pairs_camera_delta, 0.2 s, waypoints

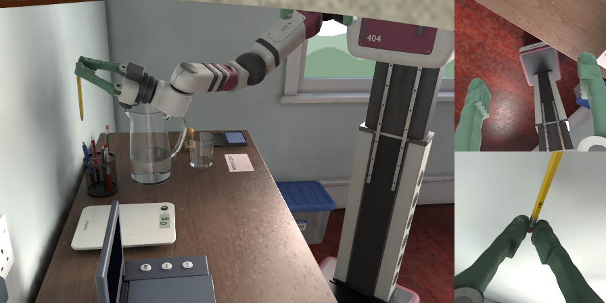R -306 -180 868, -90 -29 -33, 0 75 -66, 6. L 150 -229 684, -3 91 40, -80 -27 54, 100. Camera 555, 3 -91 -40

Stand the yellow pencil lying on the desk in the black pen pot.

R: position x=-7 y=-18 z=+10 rotation rx=-6.5 ry=+6.0 rz=+0.7 grip=+2 | L: position x=+0 y=+0 z=+0
